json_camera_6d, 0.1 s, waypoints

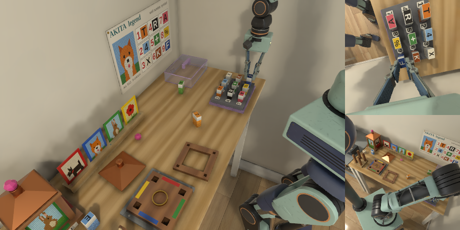R 338 -176 989, 5 74 67, -88 -28 38, 19. Base. Camera 642, -6 -73 -68
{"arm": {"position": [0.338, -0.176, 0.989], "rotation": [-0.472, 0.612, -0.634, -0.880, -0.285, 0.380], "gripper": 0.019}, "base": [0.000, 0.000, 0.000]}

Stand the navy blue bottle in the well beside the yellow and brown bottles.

{"arm": {"position": [0.338, -0.171, 0.993], "rotation": [-0.481, 0.611, -0.629, -0.875, -0.292, 0.387], "gripper": 0.015}, "base": [0.000, 0.000, 0.000]}
